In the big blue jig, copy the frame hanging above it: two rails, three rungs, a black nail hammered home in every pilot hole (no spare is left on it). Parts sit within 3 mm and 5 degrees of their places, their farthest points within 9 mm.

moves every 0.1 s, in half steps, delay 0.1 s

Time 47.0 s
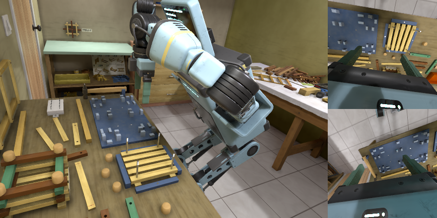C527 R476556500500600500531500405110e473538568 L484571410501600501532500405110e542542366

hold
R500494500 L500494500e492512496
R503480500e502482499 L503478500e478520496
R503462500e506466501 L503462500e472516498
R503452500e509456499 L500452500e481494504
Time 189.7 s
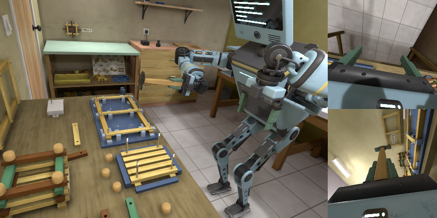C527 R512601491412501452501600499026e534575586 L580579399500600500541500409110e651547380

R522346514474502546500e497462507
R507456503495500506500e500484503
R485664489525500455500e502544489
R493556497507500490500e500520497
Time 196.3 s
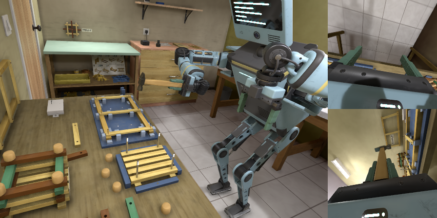C527 R513599492412498452498600498026e534575585 L580579399500600500541500409110e651547380

R519350513477502544500e499464506
R505454504496500505500e501482504
R485660489523498456500e503542488
R493554497506500488500e501518494
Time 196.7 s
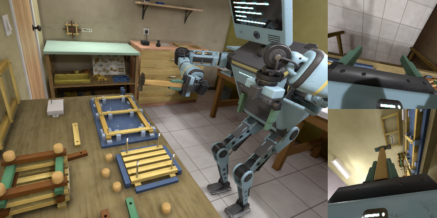C527 R513600492412498452499600498026e534576585 L580579399500600500541500409110e651547380

R520352515477502544500e497460507
R505452504496500505500e500478503
R485660489523498456500e503544488
R492550499506500488500e502520499
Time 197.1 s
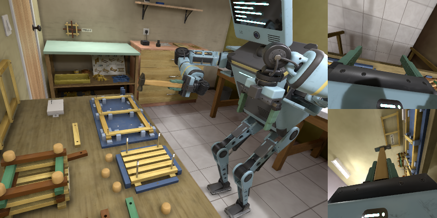C527 R513600492412498452499600498026e534576585 L580579399500600500541500409110e651547380

R519352516477502544500e499462506
R505454504496500505500e500480503
R486660488523498456500e503544488
R493554497506500488500e503522493
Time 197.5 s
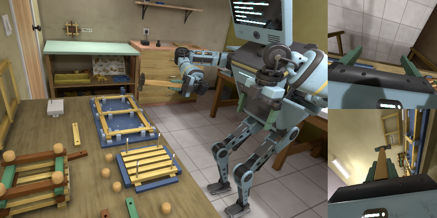C527 R513600492412498452499600498026e534576585 L580579399500600500541500409110e651547380

R518352514475502545500e497460507
R505456504496500505500e499482506
R485660489525498455500e503542488
R493554497506500488500e501518494
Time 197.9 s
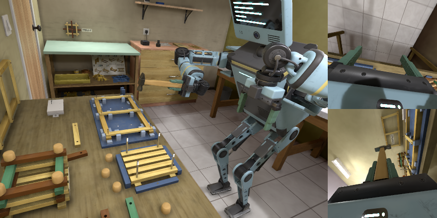C527 R513600492412498452499600498026e534576585 L580579399500600500541500409110e651547380

R519352513477502544500e497460507
R505454504496500505500e501482504
R485658489523498456500e503542488
R492554499506500488500e503522493
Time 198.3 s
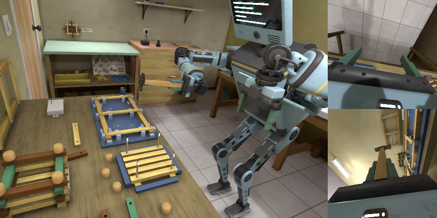C527 R513600492412498452498600498026e534575585 L580579399500600500541500409110e651547380

R522324516473502551500e499456508
R527302517473502549500e498440511
R519416509486500525500e500478500
Re500502500
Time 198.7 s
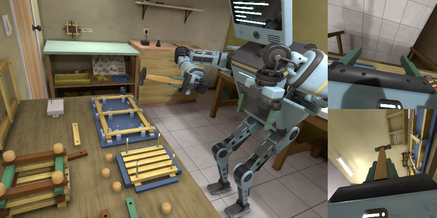C527 R516579494415475454478597487026e534568586 L580579399500600500541500409110e651547380

hold
hold
hold
hold
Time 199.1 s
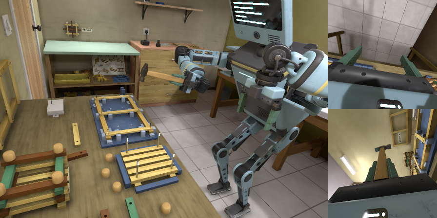C527 R515579494415474454478597487026e534569587 L580579399500600500541500409110e651547380

hold
hold
hold
R507496485
R514494468498496501500e497500465
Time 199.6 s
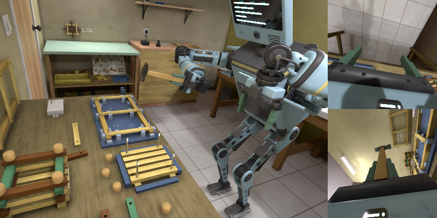C527 R516579493415474454478597487026e534569585 L580579399500600500541500409110e651547380

R524490444498494501500e497500441
R532486428496494505500e496502426
R540486412497492507500e500504411
R542484404498490504500e507504407
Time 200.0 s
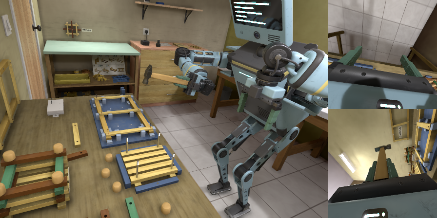C527 R522577478417473451478596485026e533569570 L580579399500600500541500409110e651547380

R539486410500490503500e512498413
R534486424500492503500
R526490444
R518492463497496502500
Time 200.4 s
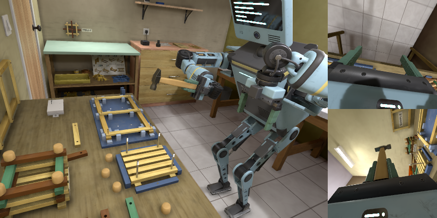C527 R529575461420474446479596484026e535569555 L580579399500600500541500409110e651547380

R507496483
hold
R500498500498500504500
hold
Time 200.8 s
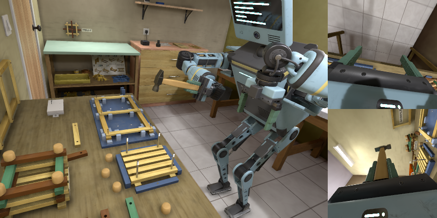C527 R530575459421473446479596484026e536570553 L580579399500600500541500409110e651547380

R503498500498500504500
hold
hold
R500498500498500504500
hold
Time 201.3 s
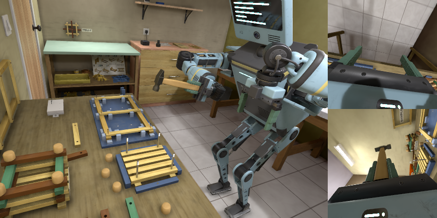C527 R530575459421472446478596483026e536570553 L580579399500600500541500409110e651547380

hold
R480650485525500463500e504554499
R471756477545500436500e510588497
R495576496511500485500e503526498
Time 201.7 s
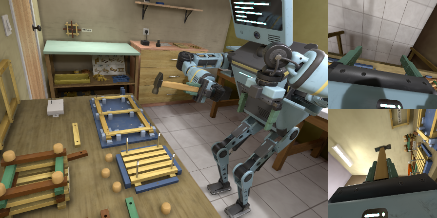C527 R528596457418495443496600497026e537579553 L580579399500600500541500409110e651547380

R520344518470500544500e494446499
R506452505495500506500e497480502
R485662489529500457500e507556500
R493552497507500490500e501520502
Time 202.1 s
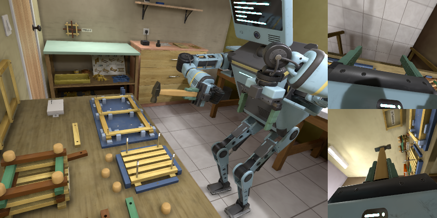C527 R528596457418495443497600497026e537579553 L580579399500600500541500409110e651547380

R516344516470502544500e494446499
R505452504495502506500e495476503
R486662488527500459500e507556500
R495552496506500491500e502520499
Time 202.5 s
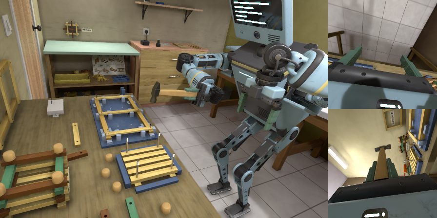C527 R528597457418495443496600497026e537580553 L580579399500600500541500409110e651547380

R516344516470500544500e494446499
R507450503495500506500e497480502
R486662488529500457500e509558499
R493554497507500490500e501520502
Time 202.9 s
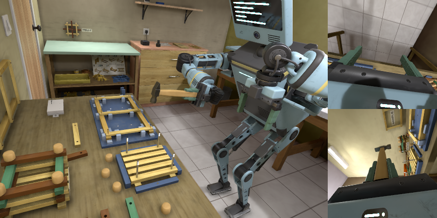C527 R528597457418495443496600496026e537580552 L580579399500600500541500409110e651547380

R516346516470500544500e494448499
R507452503496500505500e497480502
R486662488530500456500e509556499
R493552497507500490500e501520502
